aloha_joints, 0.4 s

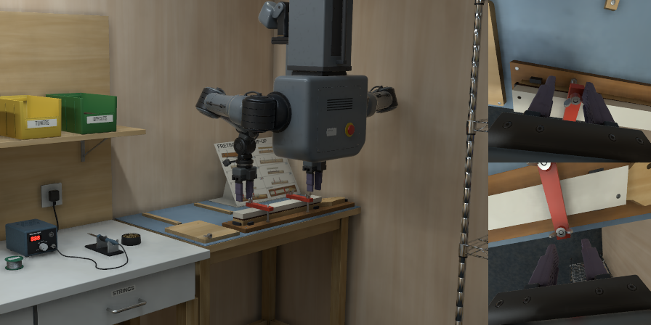R joints 101 80 -118 130 -75 -10 -41, 313 -372 1024, 0 0 -100, 0 -100 0, 38. L joints 94 -13 -116 72 -66 12 -4, 450 -108 999, 0 0 -100, 0 -100 0, 45. Torso joints 781. Base. Camera -1492 1838 1588, 70 -70 -16, -71 -71 1
[1.639, -0.219, -2.018, 1.257, -1.147, 0.206, -0.066, 0.47, 1.757, 1.394, -2.058, 2.277, -1.316, -0.172, -0.715, 0.41, 0.781, 0.000, 0.000, 0.000]

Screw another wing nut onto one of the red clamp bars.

[1.634, -0.206, -1.990, 1.351, -1.158, 0.158, 0.004, 0.48, 1.757, 1.395, -2.058, 2.277, -1.316, -0.172, -0.715, 0.41, 0.781, 0.000, 0.000, 0.000]
